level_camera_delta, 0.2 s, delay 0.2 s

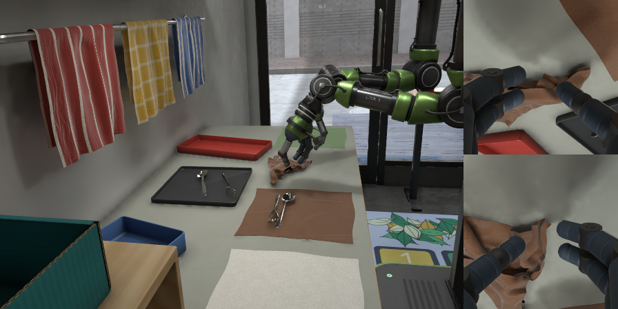R 244 447 1335, -3 99 -12, 91 -2 -42, 29, tips 0 -23 145, 12 23 146, -12 23 146. L 160 435 1162, -13 95 29, -83 6 -55, 27, tips 0 23 145, 12 -22 147, -12 -22 146. Base. Camera 515, -2 33 94, 100 6 0

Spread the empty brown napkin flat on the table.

R501507488503495499494t500503500i500497499m500496500 L504494503503465497494t500496500i500503500m500503500 B500500500
